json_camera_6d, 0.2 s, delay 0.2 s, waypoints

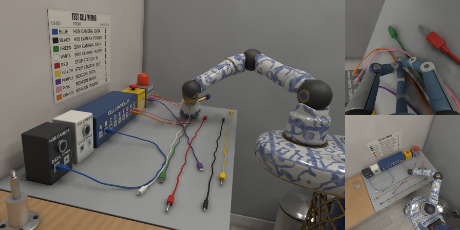R 85 -4 1357, 4 40 91, -12 91 -40, 4, tips 0 -8 143, 11 1 144, -11 1 144. Base. Camera 433, 7 -95 -32
{"arm": {"position": [0.085, -0.004, 1.357], "rotation": [0.992, 0.097, -0.085, -0.123, 0.910, -0.395], "gripper": 0.004, "thumb": [0.000, -0.008, 0.143], "index": [0.011, 0.001, 0.144], "middle": [-0.011, 0.001, 0.144]}, "base": [0.000, 0.000, 0.000]}

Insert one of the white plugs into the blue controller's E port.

{"arm": {"position": [0.086, -0.010, 1.356], "rotation": [0.991, 0.099, -0.089, -0.126, 0.906, -0.405], "gripper": 0.029, "thumb": [0.000, 0.015, 0.127], "index": [-0.023, -0.014, 0.115], "middle": [0.023, -0.013, 0.115]}, "base": [0.000, 0.000, 0.000]}
